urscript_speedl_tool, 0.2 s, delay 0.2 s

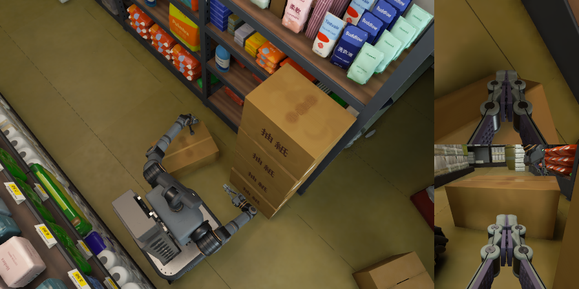R 84 2084 625, -69 -1 73, 72 6 69, 0. L -118 2107 1116, 33 85 42, 91 -41 10, 0. Camera 2277, 1 91 41, 100 -1 0

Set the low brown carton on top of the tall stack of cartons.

speedl(in_tool([0.000, 0.000, 0.001, 0.00, 0.00, 0.00]), a=5) # right
rq_move(255) # right
speedl(in_tool([-0.056, 0.051, 0.002, -0.03, -0.12, 0.26]), a=5) # left
rq_move(254) # left
